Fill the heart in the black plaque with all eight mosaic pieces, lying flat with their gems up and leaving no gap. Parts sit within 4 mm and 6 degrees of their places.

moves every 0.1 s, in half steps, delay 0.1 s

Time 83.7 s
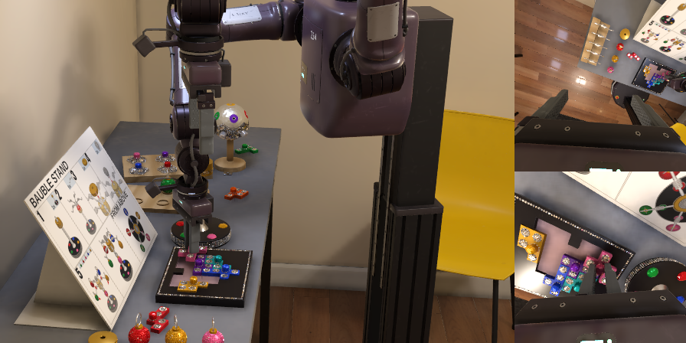C522 R472716670499600500454500589015e466608733 L484614566500600500480500598110e554546595

R503508501
R502506504
R502506504
R502506504
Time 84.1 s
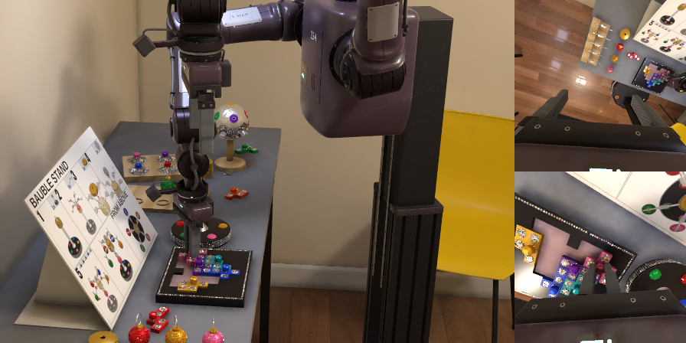C522 R472718670499600500454500589015e466609733 L484614566500600500480500598110e554546595

hold
hold
R502500504500502500511
hold
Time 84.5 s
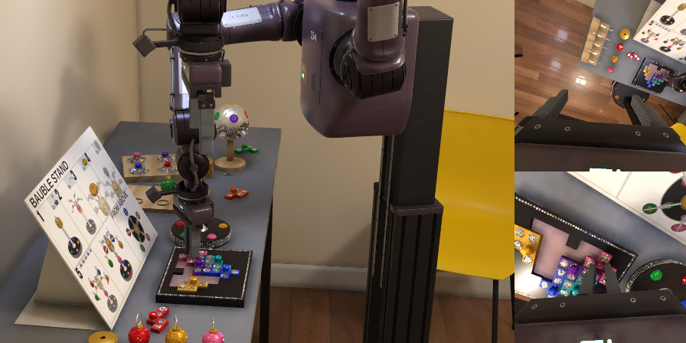C522 R472719670499600500455500589015e466609733 L484614566500600500480500598110e554546595

R501500502500500500500
hold
hold
hold
R502472504500502500500
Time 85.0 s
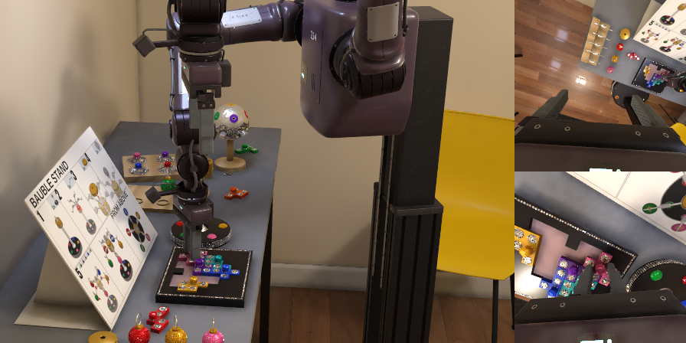C522 R472719670500600500455500589026e466610733 L484614566500600500480500598110e554546595

R498444510500508500500
R489418529500522500500
R480404553500536500500
R467416578500544500500e490452592
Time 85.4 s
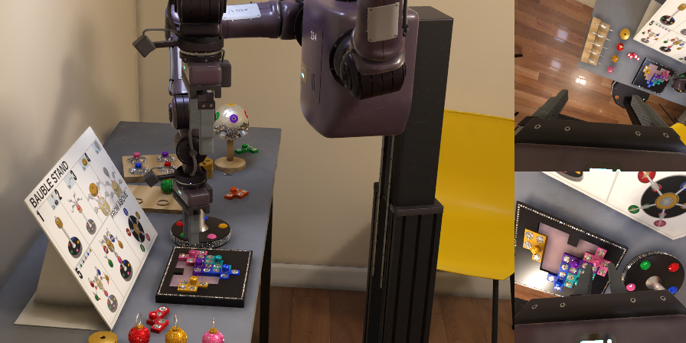C522 R469702676499600500470500595026e464601743 L484614565500600500480500598110e554546595

R457438600500548500500e498462604
R453460611499550498500e507476609
R453474615499548498500
R449484617502548499500
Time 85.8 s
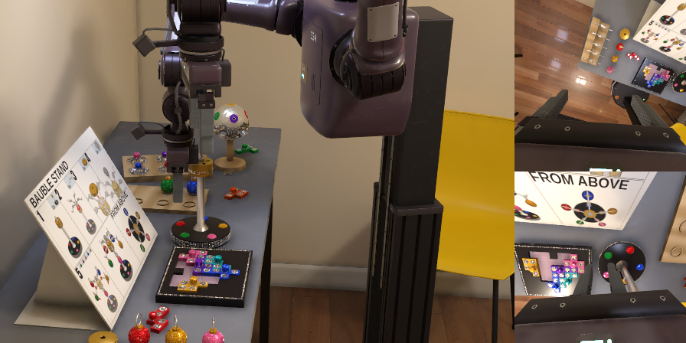C522 R459692699500600499507501600026e465595768 L484614566500600500480500598110e554547595

R449490617502548499500
R450496619500548500500
R450500619501548502500
R449504617501548502500e537502569
